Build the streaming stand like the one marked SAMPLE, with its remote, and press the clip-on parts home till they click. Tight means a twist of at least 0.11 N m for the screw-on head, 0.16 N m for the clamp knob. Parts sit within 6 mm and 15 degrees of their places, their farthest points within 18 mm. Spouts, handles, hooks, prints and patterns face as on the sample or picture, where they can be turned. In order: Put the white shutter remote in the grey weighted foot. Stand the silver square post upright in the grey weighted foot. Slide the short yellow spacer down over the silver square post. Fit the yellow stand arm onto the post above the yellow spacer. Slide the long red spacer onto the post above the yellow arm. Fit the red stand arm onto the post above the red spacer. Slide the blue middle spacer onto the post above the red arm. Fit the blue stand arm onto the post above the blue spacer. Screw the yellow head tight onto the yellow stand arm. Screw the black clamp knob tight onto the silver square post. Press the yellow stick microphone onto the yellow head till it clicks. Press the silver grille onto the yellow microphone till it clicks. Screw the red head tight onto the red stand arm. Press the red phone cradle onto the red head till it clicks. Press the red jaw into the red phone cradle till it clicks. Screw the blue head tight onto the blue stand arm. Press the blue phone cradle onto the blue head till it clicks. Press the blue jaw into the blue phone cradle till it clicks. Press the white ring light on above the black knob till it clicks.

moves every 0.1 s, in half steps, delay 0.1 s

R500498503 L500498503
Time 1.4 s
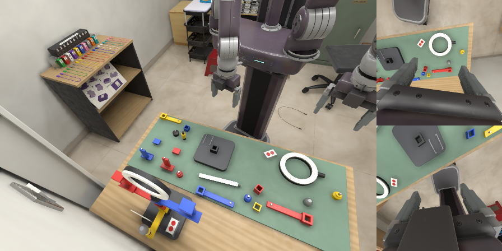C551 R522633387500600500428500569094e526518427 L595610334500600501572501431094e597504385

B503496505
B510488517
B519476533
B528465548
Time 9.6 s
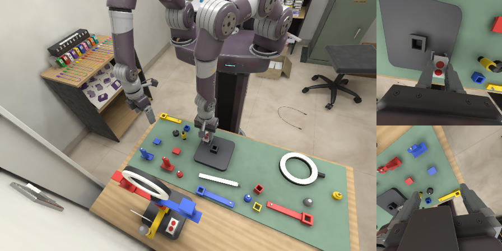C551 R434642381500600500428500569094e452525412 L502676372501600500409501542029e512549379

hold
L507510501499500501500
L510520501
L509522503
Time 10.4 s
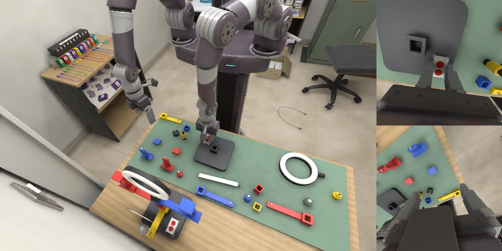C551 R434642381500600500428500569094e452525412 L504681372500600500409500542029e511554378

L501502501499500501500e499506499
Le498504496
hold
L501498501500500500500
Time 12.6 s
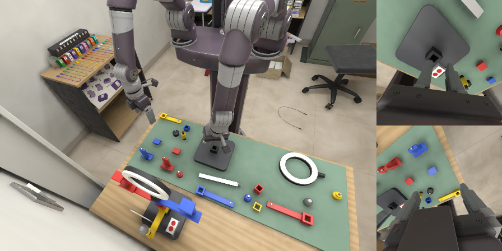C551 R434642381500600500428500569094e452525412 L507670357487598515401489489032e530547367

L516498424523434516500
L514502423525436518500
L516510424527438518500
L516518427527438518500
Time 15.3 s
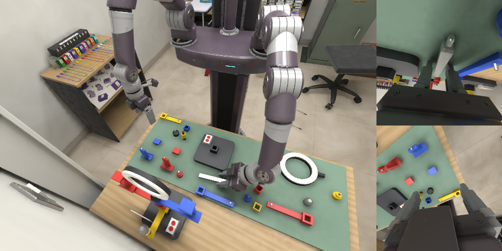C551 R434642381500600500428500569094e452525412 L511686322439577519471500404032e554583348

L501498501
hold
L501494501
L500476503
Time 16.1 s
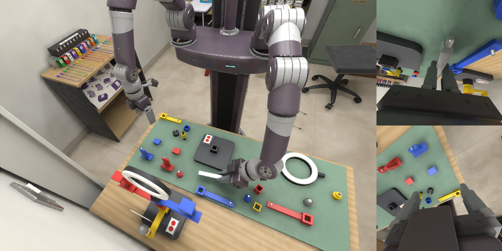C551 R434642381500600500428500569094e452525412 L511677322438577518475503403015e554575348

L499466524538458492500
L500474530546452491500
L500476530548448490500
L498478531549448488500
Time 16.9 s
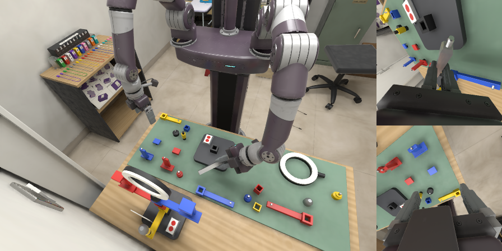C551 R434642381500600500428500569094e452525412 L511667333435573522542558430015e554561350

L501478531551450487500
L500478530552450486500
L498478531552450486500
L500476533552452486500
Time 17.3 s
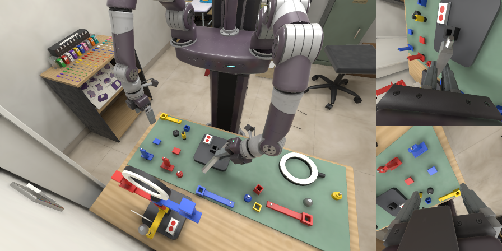C551 R434642381500600500428500569094e452525412 L511662339434571524567570475015e555556350

L500476533552452486500
L500478533553452487500
L501478531553452484500
L501476531553452484500
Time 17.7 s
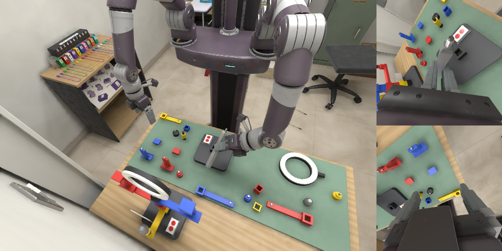C551 R434642381500600500428500569094e452525412 L511658345433569527574562526015e555552351

L500476533553452484500
L500476533555454483500
L500478533555456483500
L500478530552458483500
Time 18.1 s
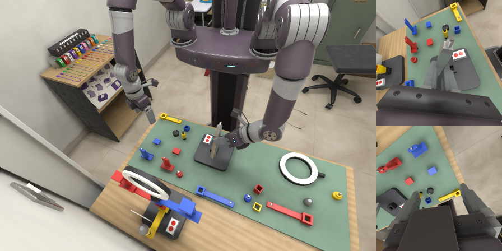C551 R434642381500600500428500569094e452525412 L511653351432567530564534569015e555548353

L499480527548460484500
L501484520536470487500
L502488516525480491500
L502492510513490495500
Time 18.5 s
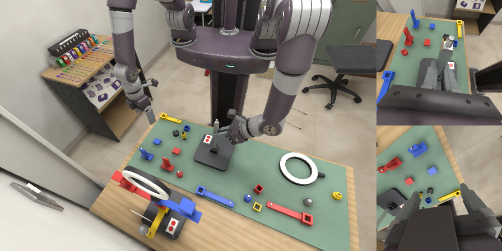C551 R434642381500600500428500569094e452525412 L511650356431565532545504589015e555545353

L500496506504496498500
hold
hold
L499514501
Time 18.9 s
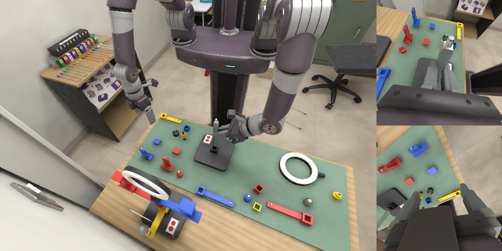C551 R434642381500600500428500569094e452525412 L511650357431565533542500591015e555544354

L496528502
L496530502
L499522501
L500512503
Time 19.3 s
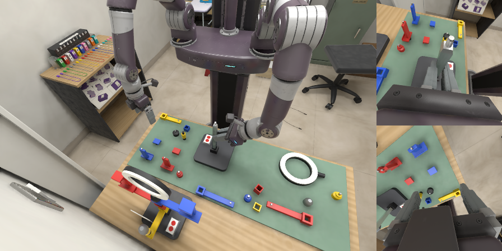C551 R434642381500600500428500569094e452525412 L510655357431564533543500590015e554548352

hold
hold
L501498501
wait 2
L501510501501500501508
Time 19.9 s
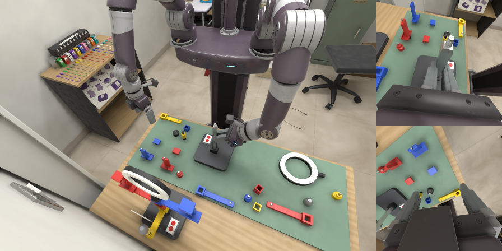C551 R434642381500600500428500569094e452525412 L510656357431565533543500590015e554550352

L501524501
L501526501
L500518503
hold
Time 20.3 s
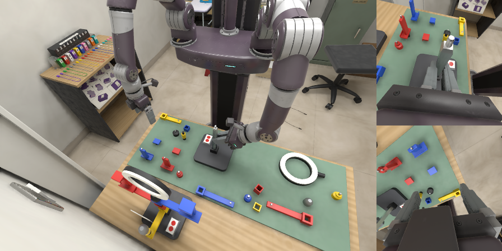C551 R434642381500600500428500569094e452525412 L510660357431564533543500590016e554554350

L500500503
hold
hold
L500500503499500499511
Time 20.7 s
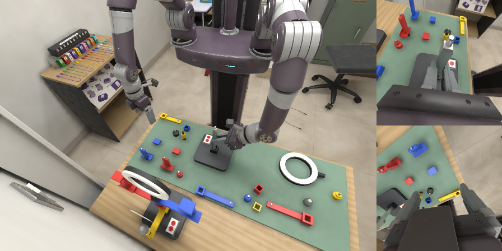C551 R434642381500600500428500569094e452525412 L510661357430564533543500590016e554555350

hold
hold
hold
L503496500
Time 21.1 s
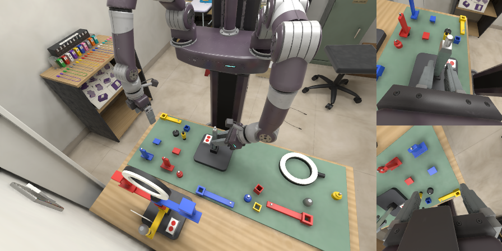C551 R434642381500600500428500569094e452525412 L510661357431564533543500591027e553555350

L517484494
L532472486501498499500
L540466475503490491500
L540470466505482483515
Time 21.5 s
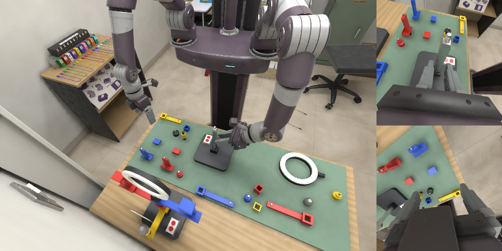C551 R434642381500600500428500569094e452525412 L514658355431565532541499591027e556552350

L535482456508468471500
L528496447510454460500
L524502443510446454500
L522504441510442454500
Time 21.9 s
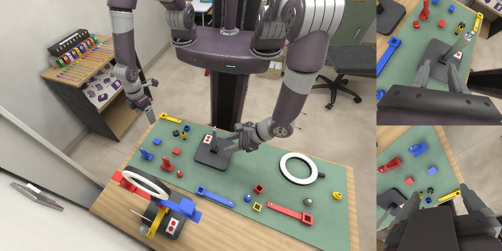C551 R434642381500600500428500569094e452525412 L521655344441578519515487598042e559543353

L525504441508438456500
L526504440504436457500
L528502441501434458500
L528502444499436460500
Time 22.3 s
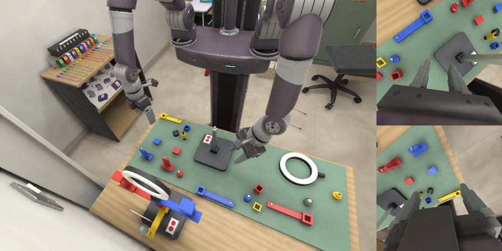C551 R434642381500600500428500569094e452525412 L526656332463593502467484593042e555537355

L524500448496440469500
L521500454492446476500
L520500455490448482500
L520498447483442492500
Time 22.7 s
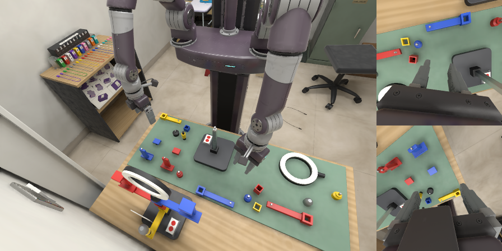C551 R434642381500600500428500569094e452525412 L531656321485598489430497571042e549535356

L518496440477440501500
L514496453480454506500
L509498473486472506500
L507500484488482507500
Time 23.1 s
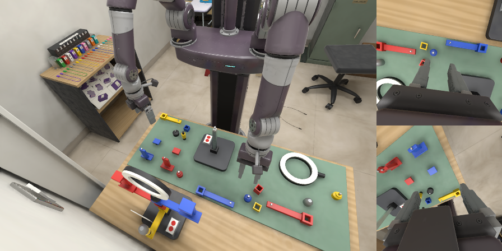C551 R434642381500600500428500569094e452525412 L534656310491596472409504542042e548536355

L505500489489486509500
L507498490488486510500
Re494492489 L507494487488486510500
L508502491490484510500
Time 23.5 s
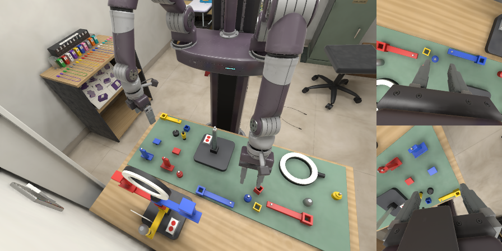C551 R434642381500600500428500569094e453526413 L535655306490593463405502531042e550539360

L509502478488478513500
L512502464481468520500
L513496457475462526500
L513494460475462526500
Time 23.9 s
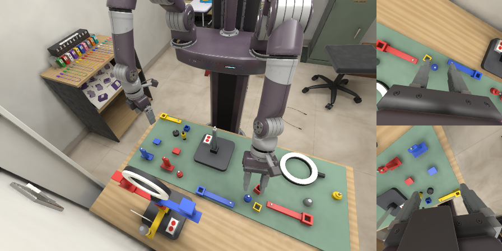C551 R434642381500600500428500569094e452525412 L537656300487586451401493513042e554548368

L513494463480464525500
L510502471491468519500
L508514486503472511500e489502471
Re497496492 L505530494516466504500e472480436
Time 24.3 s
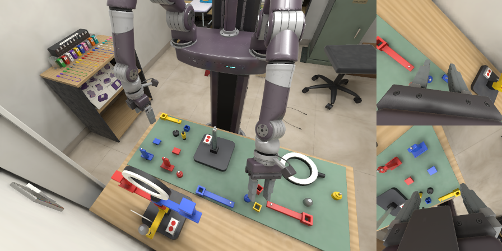C551 R434642381500600500428500569094e452525412 L539656293488579440403478490042e557559376

Re503506503 L507546501524456501500
L507560510530448500500
Re502504504 L510560510527440498500e451510415
Re499502499 L509560508525436494500e453538436
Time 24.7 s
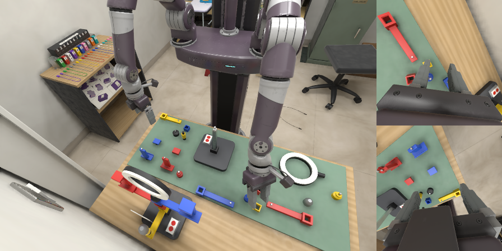C551 R434642381500600500428500569094e452525412 L541666293506588454412482456042e550556359

L509562508522436491500
L505554510518444490500
L504538507511456491500
L503522506505474494500
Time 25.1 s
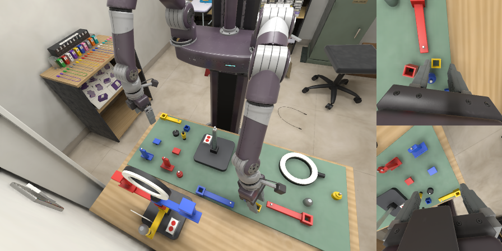C551 R434642381500600500428500569094e452525412 L542679295528593475438498422042e541567350

L503508503501488499500
hold
L500496500
hold
hold
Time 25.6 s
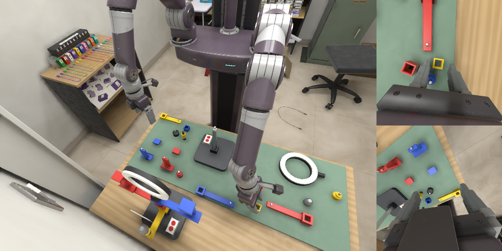C551 R434642381500600500428500569094e452525412 L543681296531593479444500417042e540573350

L502510504500498500500
L503522506500496500500
L503526506500496500500
L502522504
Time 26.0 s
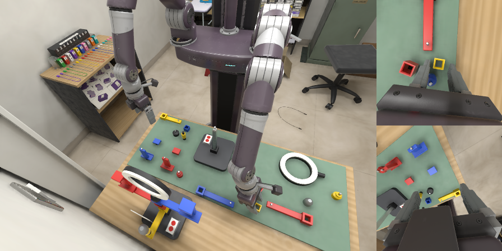C551 R434642381500600500428500569094e452525412 L543684296532593480446500416042e540575350

L500514503
L500506503500500500460
L500498500500500500460
L501498501500500500460
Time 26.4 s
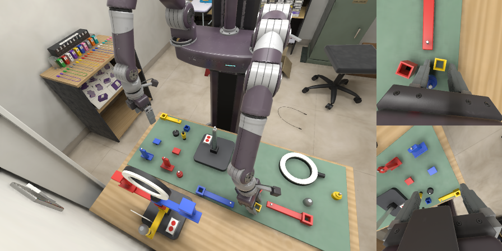C551 R434642381500600500428500569094e452525412 L543687296532593480446501416028e540579350

L501498501500500500490
L500494503500500500490
L500476503500504500490
L500458503500510500500
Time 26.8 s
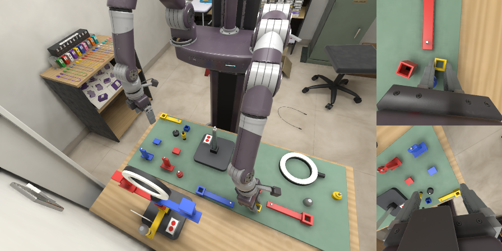C551 R434642381500600500428500569094e452525412 L543686296532593480446501416024e540579350

L499450504501524499500
L497450506503542497500
L495448506503560497500
L493446507504568496500
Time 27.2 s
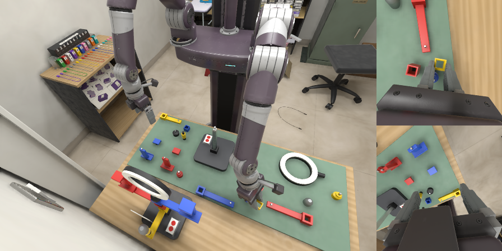C551 R434642381500600500428500569094e452525412 L542676296527593474429502430024e540568350

L493444507503572491500
L493444507500574489500
L492444509497574489500
L492444509495572487500
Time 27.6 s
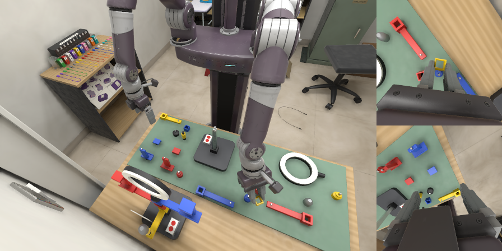C551 R434642381500600500428500569094e452525412 L541665297516592464403507476024e543554353

L492442509492572485500
L493442507492572482500
L493444507489570479500
L493444507487570479500
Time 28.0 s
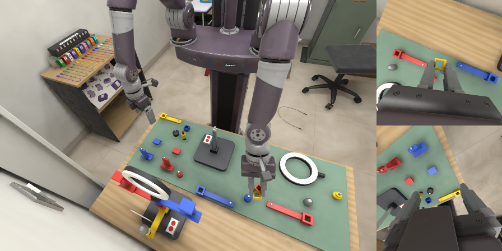C551 R434642381500600500428500569094e452525412 L539653298504588454405518526024e547543360

L493442507484570476500
L495442509482568475500
L495444509481566474500
L495444509481564471500
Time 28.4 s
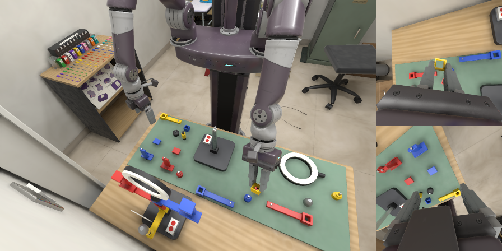C551 R434642381500600500428500569094e452525412 L537641299493582444433538564024e552538371

L495444509485564467500
L495446511490564464500
L493456516499560460500
L492466523504558460500
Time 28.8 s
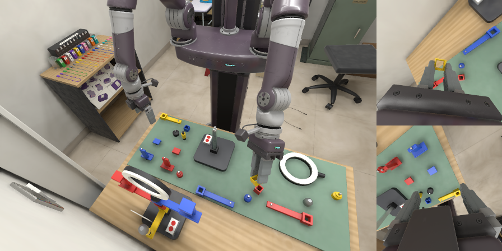C551 R434642381500600500428500569094e452525412 L535630300485580441479556581024e557535381

L487480532510558460500
L484492540510562460500
L480500547510564463500
L479502549510564466500
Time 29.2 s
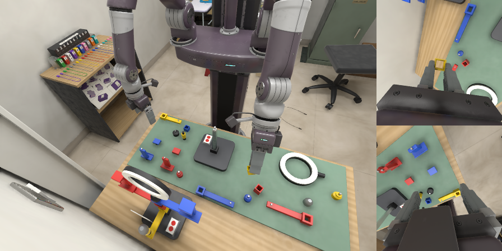C551 R434642381500600500428500569094e452525412 L532626307485587452531550581024e554521376

L478502550510564466500
L477502547509566467500
Re500502500 L477502547510568471500e482488499
L477500547512570473500
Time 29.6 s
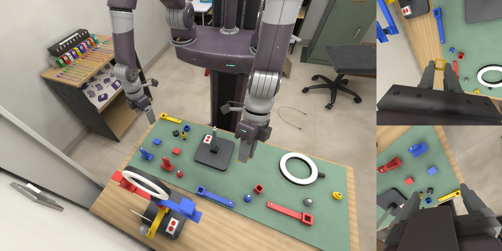C551 R434642381500600500428500569094e452525412 L528627315487592463570535562024e550517376

L477500547510570474500
L477502547511570477500
L479500546511570477500
L479500546511570477500
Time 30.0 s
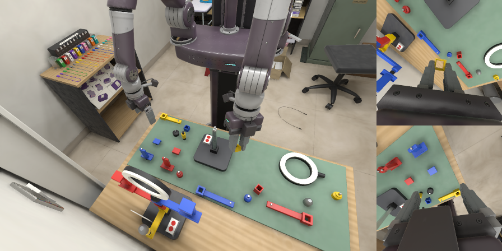C551 R434642381500600500428500569094e452525412 L523627326490597478598514514024e547515377

L480500545509570478500
L480498545508570477500
L483498544505570477500
L483498542505570477500
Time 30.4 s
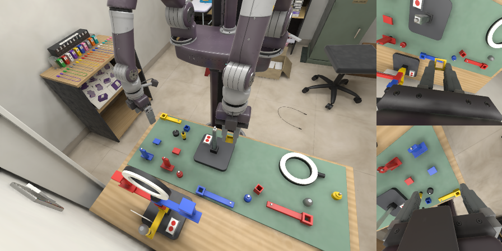C551 R434642381500600500428500569094e452525412 L519627334496599487596500471024e543515379

L484498540505570477500
L483498539505570474500
L483500539505570474500
L483500539506568476500
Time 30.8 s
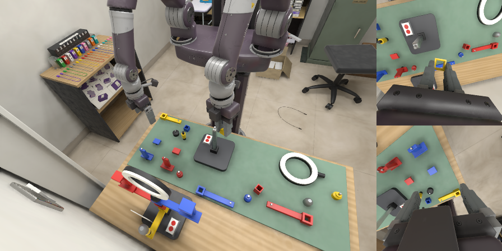C551 R434642381500600500428500569094e452525412 L515627343509599489562486423024e537514383

L483502539509568476500
L484506537510568474500
L487512534510568474500
L488518533512568476500
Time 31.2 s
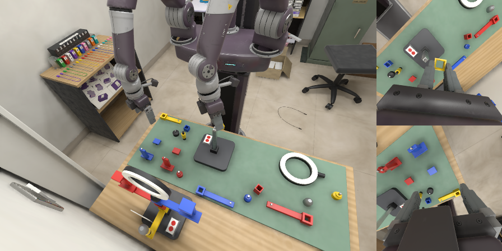C551 R434642381500600500428500569094e452525412 L511628350521597488515485402024e530516387

L488522530515566475500
L488522527515560475500
L491518522512546481500
L496512516507534487500
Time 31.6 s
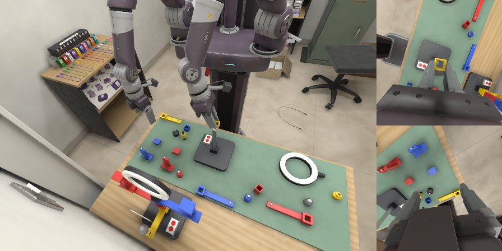C551 R434642381500600500428500569094e452525412 L508633356532594485468496405024e523520389

L499506510504518493500
hold
hold
hold
hold
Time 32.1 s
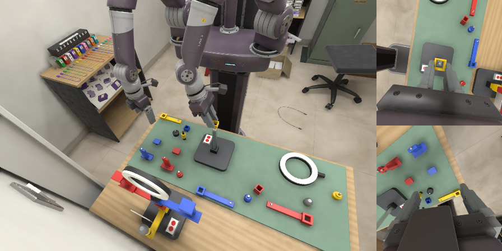C551 R434642381500600500428500569094e452525412 L508634358535593484458500409024e520522390

hold
L503498500
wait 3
Re503506506 L503514500e501516499
L503526500501502501500
L501528501
